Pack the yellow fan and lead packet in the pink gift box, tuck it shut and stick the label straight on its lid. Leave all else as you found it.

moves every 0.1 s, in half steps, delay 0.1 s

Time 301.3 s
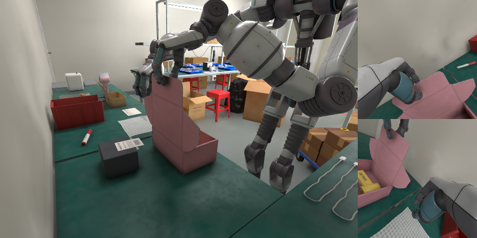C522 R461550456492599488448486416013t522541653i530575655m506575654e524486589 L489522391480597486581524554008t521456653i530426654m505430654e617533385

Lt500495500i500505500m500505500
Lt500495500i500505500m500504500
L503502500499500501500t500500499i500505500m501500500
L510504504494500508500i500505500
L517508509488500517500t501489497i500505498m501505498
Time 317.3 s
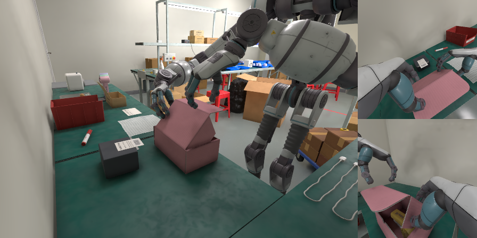C522 R492562423541570442448465422050t521524653i530593655m506595655e539521572 L519539397500598521588490547058t521482653i530403654m506403655e643520354

L477528545485492479500
Ri500500499 L491516520
L500502503499500499500
Rm500499500
Rt501502500i500498500
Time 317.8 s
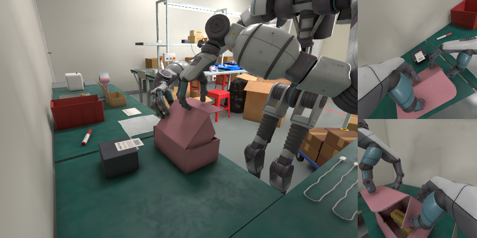C522 R491562423541570442448465422051t521523653i530594654m505595655e539521572 L515544407515598510581482556058t521482653i530403654m506403655e624520363

Rt501504499i500496500m500498499 L499502501
R487494501t500498501i500501501m500502500 L499506501
R473488504t500486501i500513501m500513500 L500512500499500501500
R465498495514496509500t501478501i500523500m500521500e461464482 L503516500497500506500
R465518481534490520500t501478499i500521499m500519499e437442464 L504520501494500508500
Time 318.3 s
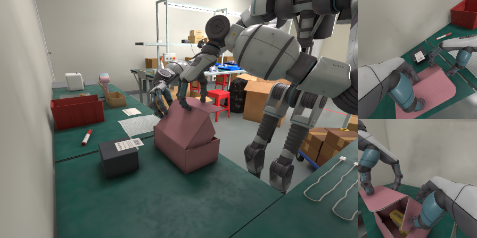C522 R488561424541570442449466421066t521516654i530601656m505603655e536519570 L515545407514599509581483556058t521482653i530403654m506403654e625521363

R469534471549484530500t500486499m500511500e423428444 L506522503488500517500
R478550471559482535500 L508524503483500525500t500499501
R489554477556482535500 L510524504481500529500
R496548484548486529500 L507520504481500532500e545516492
R499534493529492519500 L506522503481500529500
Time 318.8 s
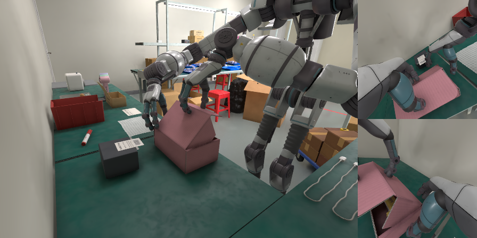C522 R482571420527594480465490407100t521498653i530618654m505619655e522506557 L515550407498600498583503556059t522482653i530403654m506403654e632524362

L503522503483500528500
R499502501 L497524500484500524500
L493526498487500518500
L490526493491500514500
L487526490
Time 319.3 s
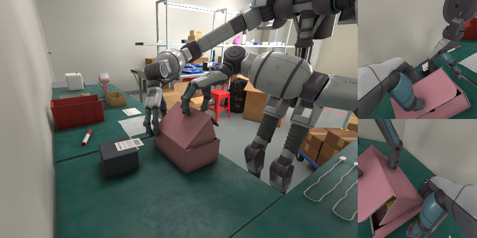C522 R481576420519598493469500405100t521498653i530618654m505619655e520504552 L515555407477596483579529554058t521481654i530403654m506403655e641528362

L485522490t500499499
L485520490499500501500
L490514493
hold
L497504497
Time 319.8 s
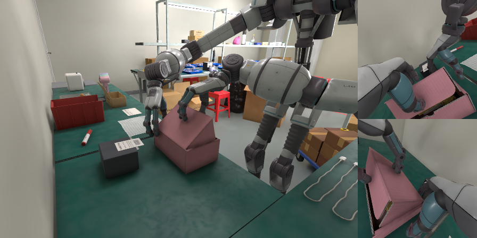C522 R481576420519598493469500405100t521498653i530618654m505619655e520504552 L512559405474595482578532553059t521482653i530403654m506403655e642529363

Lt500498500
hold
L500508500499500504500t501497501
L504514501494500508500e513504499
L507520504490500513500e518508502
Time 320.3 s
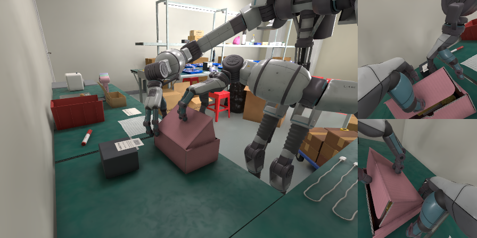C522 R481576420519598493469500405100t521498653i530618654m505619655e520504552 L512560405472594481578534553059t521482653i530403654m506403655e642529363

L507520504488500517500
L508522506488500517500
L510522504488500517500
L511518506
R497498500 L511512506
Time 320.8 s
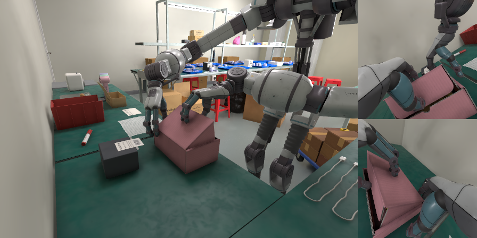C522 R481576420519598493469500405100t521498653i530618654m505619655e520504552 L514564406460587473573548549058t522481654i530402654m506402655e647532365

R477478511496504504500 L510506507507500490500
R453454523490512507500 L511502509516500476500e485488493
R426434538481522512500 L511496509522500468500t500498499i500503500e475482488
R413428545474528517500 L513498510523500466500t500500499m500504499e472484491
R406430552470530518500 L514504512525500465500t499502500
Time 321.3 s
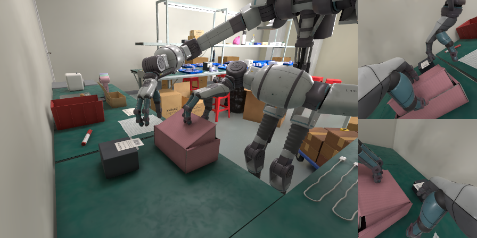C522 R470566424512598483460489409100t521498653i530618654m505619655e520501559 L517564408474595482579531553058t522479653i530402654m506400655e646531364

R406428550469532519500 L511504509523500466500i500502500m500505499
R409430544474528517500 L508506506522500468500i500500501m499505499
R423442536480522514500 L507510504520500469500i500499500
R449462522487512510500 L507512504519500471500m500504500
R480486511 L506512503517500475500m500500501
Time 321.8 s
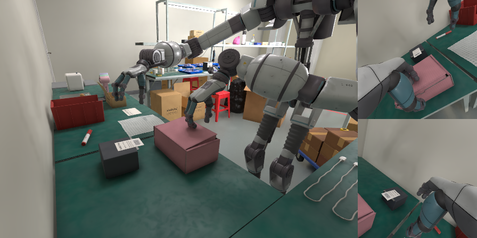C522 R447548435491591461444463426100t521498653i530618654m505619655e523499574 L521567411505600503583495556058t521482653i530401655m505405654e638529365

L504512504513500482500i500502500m501498501e482492501
L504514501507500487500e489494500
L501514499504500493500m500498500
L501514501
L501510501
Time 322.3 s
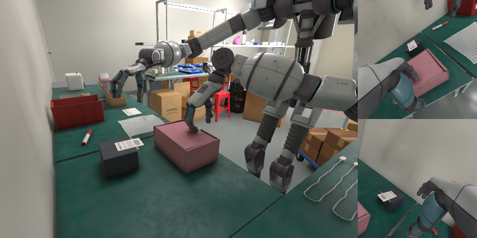C522 R446548435491591460444462427100t521498653i530618654m505619655e523499574 L522569412514599510581483555058t521482653i530403654m506403655e636528365

hold
hold
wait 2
Rt500499500i499501500m500495499
Rt500496500i496505500m500477493
Rt500492500i494506500m501448472
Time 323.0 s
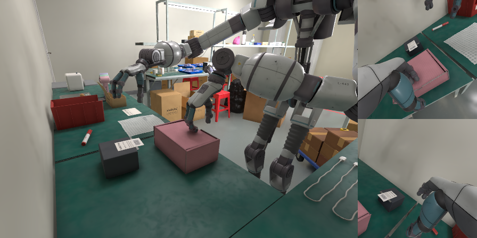C522 R446548435491591460444462427098t521496653i529620654m505610653e524499574 L522569412513599509582484556058t521482653i530403654m506403655e636528365

Rt500491499i493508499m503447451
Rt500493499i495506499m503465450
Rm502488469 Li501499501
hold
Rm500499496
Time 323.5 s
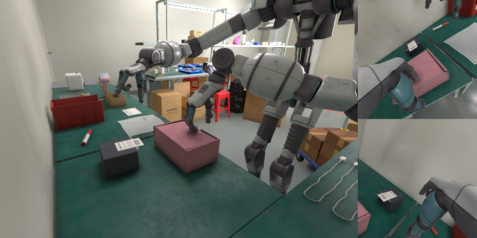C522 R446548435491591460444462427084t521486652i522627654m508555596e524499574 L522569412513599509582484556058t521482653i530403655m506403655e636528365

Li501499500
hold
Rt501506502i500498501 L503508500t500501500i501497500m500499500
Rt501510501i500495501 L506490494t500505500i500493500m500495500
Rt500512501i499492501 L510472485500504497500t500508500i500488500m500492500
Rt500511500i500490500 L512464455500512503500t500510500i500487500m500490500
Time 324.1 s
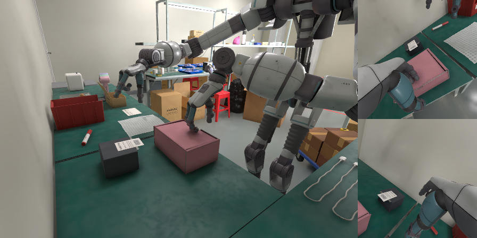C522 R446548435491591460444462427073t522494654i522623655m508554593e524499574 L523568411514599510582483555065t521484653i530398655m506400655e636528365

R502502493500502500500t500510500i500490500 L515470427497524508500t500511500i500490500m500489500
R516522468500508503500t500510500i500490500 L520482400497540514500t500511500i500492500m500489500e580448422
R531542437501516507500t500511500i500490500 L519486387495552518500t500511500i499492500m500489500e596436415
R538552419501522510500t500511500i500490500 L516488387497554520500t500511500i499491500m500489500
R538550416501526513500t500510500i500490500 L514490400497550520500t500511499i500492500m500489500
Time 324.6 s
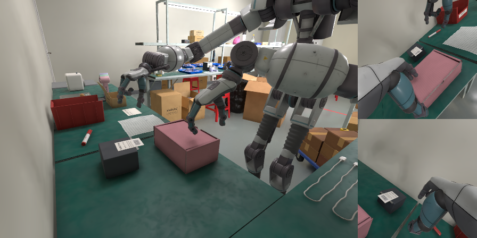C522 R450553427486591461440461430048t522511653i521606655m508554593e526505569 L527562390506600503596493527100t521502654i530382655m505382655e651518350

R538550419500528514500t500509500i500489500 L513492407497548517500i500496500
R542556417500532517500t500509500i500490500 L514492403497550517500i500496500
R547558410501534518500t500504499i500494499m500500499 L513490396498550518500
R550564402501536518500t500498500i500499500 L514490394498542518500
R545564403503532517500t500499500i500499500e611582356 L511490405500532514500
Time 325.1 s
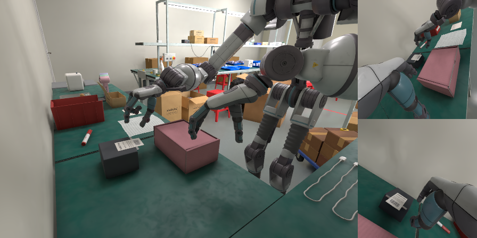C522 R460567402463587468429452449030t521522653i522592654m508554592e551540536 L530558362490600500598510480117t521511653i530373654m505373655e671499335

R535560421503524514500i500499500e585550384 L508494442500518508500
R519544448501516510500t501512498i502488498m500500498e558526419 L502498479
R510528476500510506500t500501500i500499500m500500501e533514457
Rt500502500i500499500m500500501e514506483
R500502500t499497501i499505501
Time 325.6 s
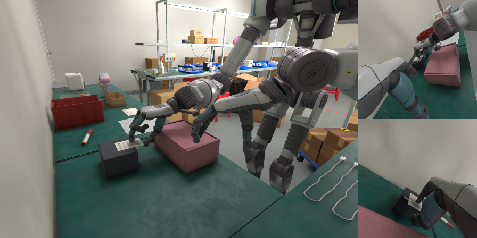C522 R465576390454585474426447458024t522526653i523588654m508554592e563547518 L531557354486599501595513472117t521511653i530373654m505373655e674496333

hold
hold
hold
R500502500 L500502500
L501502501
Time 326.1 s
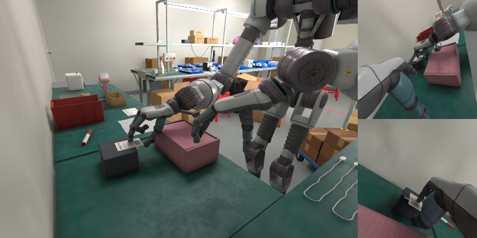C522 R465576390453585474426447458027t521524653i522591655m508554593e564547518 L531557354487599501595513473117t521511653i530373654m505373655e674496333

hold
hold
hold
R497500497t500505500i500496500
R493498493t500507500i500495500
R490494490i500495500
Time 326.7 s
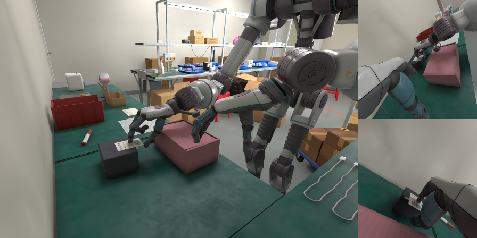C522 R464576390453585474426447458024t521527653i522589655m508554593e563547518 L531558354487599501595513473117t521511653i530373654m505373655e674496333

R489494491t500505500i501495500
R492496494t500504500i501495500
R496496496t500504500i501495500
R497494497t500504500i500495500
R499492499t500504500i500495500
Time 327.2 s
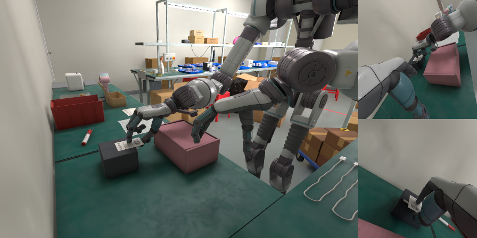C522 R462574388453585474426447458013t522534653i523581655m508554593e562546515 L531558354487599501595513473117t521511653i530373654m505373655e674496333

R499494499t500505500i500495500
R500494500t500505500i501495500
R501496501t500505500i501495500
R503496503t500505500i501495500
R503498503t499505500i500495500
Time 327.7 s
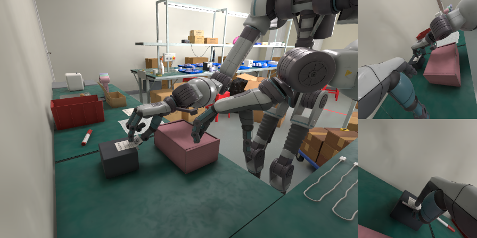C522 R462573388453585474426447458002t522541653i524574655m508554593e562546515 L531558354487599501595513473117t521511653i530373654m505373655e674496333

R504498501t499505500i500495500
R504500501t500505500i501495500
R506500503t500505500i501495500
R504502504t500501499i500498499
R506502503t500502499i500497499m500500498
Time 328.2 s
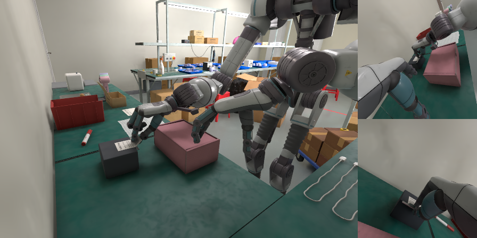C522 R463572388453585474426447458000t521548654i525568656m508554593e562546516 L531558354487599501595513473117t521511653i530373654m505373655e674496333

R506502503m500500497
R506502503m500500497
R503502503i501496499m500500498
R500500500m500500498
R499490499
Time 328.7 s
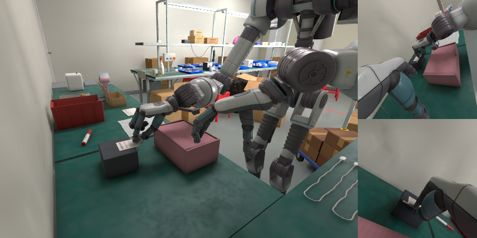C522 R464573389453584474427446458000t521548653i525568656m508554589e563547517 L531558354487599501595513473117t521511653i530373654m505373655e674496333

R497474497
R499456499
R500444500t500502499e479488507
R506434503
R515428507
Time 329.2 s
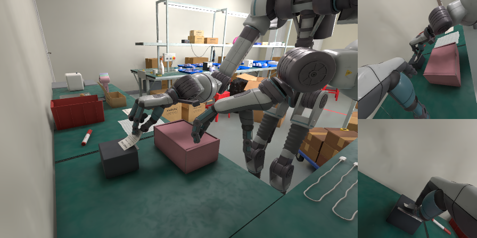C522 R464562389453584474427447458000t521548653i525566655m508554588e559545518 L531558354487599501595513473117t521511653i530373654m505373655e674496333

R538436513497502500500
R559452521494504500500t500502500
R584474527492506500500e552534530
R601488530490506501500e556534543
R611498531489508503500e552530553
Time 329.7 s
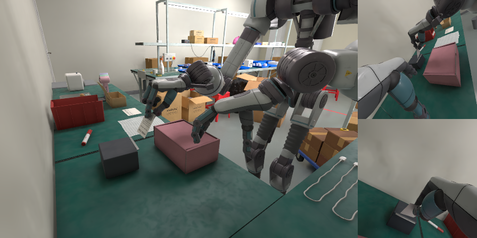C522 R478551393453583471425445463000t521549653i525566655m508554588e564548522 L531558354487599501595513473117t521511653i530373654m505373655e674496333

R608498531489508503500e554528547
R596502527490508501500e562528535
R577504522492506500500e559524524
R547502511
hold
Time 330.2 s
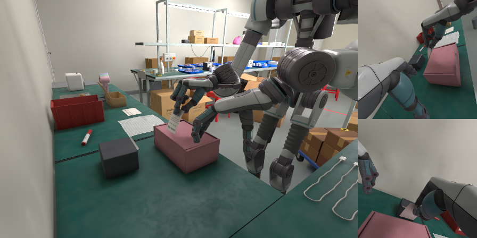C522 R502550400450580466424441473000t521549653i525566655m508554588e579556533 L531558354486599501595513473117t521511653i530373654m505373655e674496333

R500502500
hold
R500502500 L500502500500502500500
R504512501 L494506506501512501500
R508522503501498501500 L489512511503522506500
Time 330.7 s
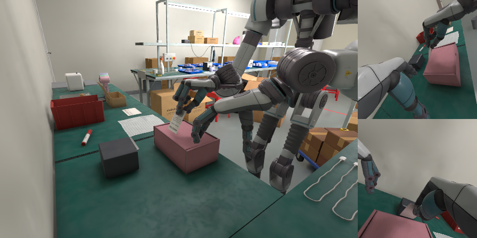C522 R503550400450580466424441473000t521549653i525566655m508554588e581556533 L531558354486599501595513472117t521511653i530373654m505373655e674496333

R511532506 L483520517504530507500
R510532507500496500500 L481522518504532507500
R515534510500498500500 L478522521504534507500e463518511
R520534514 L480524522506536509500
R522534514e519504523 L480524520506536509500
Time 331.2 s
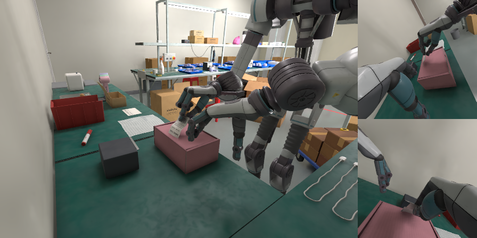C522 R507559402450580466425441471000t521548653i525566655m508554588e586558538 L525564360481598510581521445117t521511653i530373654m505373655e665501336

R521532516 L480524520507536507500
R518530513 L477522519504536507500
R514528509 L478524521504534507500
R507516504 L481520518504532507500
L486516514504528507500
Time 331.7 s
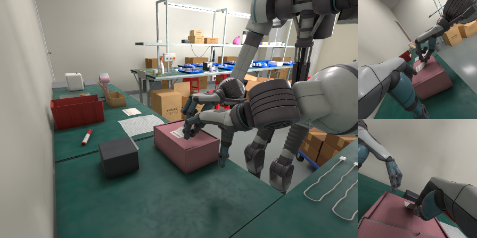C522 R511566405450580466425441471000t521548653i525566655m508554588e590559542 L521569365480596520560528426117t521511653i530373654m505373655e655508341

L491510508503516503500
hold
hold
L500500500
hold
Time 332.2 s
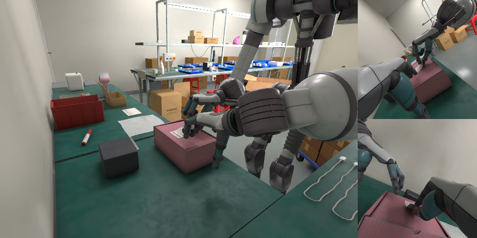C522 R511566405450580466425441471000t521548653i525566655m508554588e590559542 L519571367480595524552531420117t521511653i530373654m505373655e649510345

hold
R499498499 L499500499
hold
hold
hold
